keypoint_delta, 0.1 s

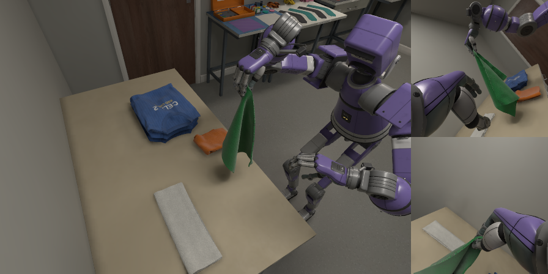R 131 449 623, -21 97 -14, -80 -25 -54, 0, tips 18 37 126, 19 53 126, 4 48 126, -12 47 122. L 327 645 463, -60 74 29, 67 67 -33, 57, tips 15 -11 124, 21 -83 125, 4 -82 126, -13 -83 122. Base. Camera 1697, 1 73 69, 100 -2 0

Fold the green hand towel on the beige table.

R500500500500499500500499500t499529488i500486494m501493496 L500500500497497502503503499t500500500i500500500m500500500r500500500 B500500500
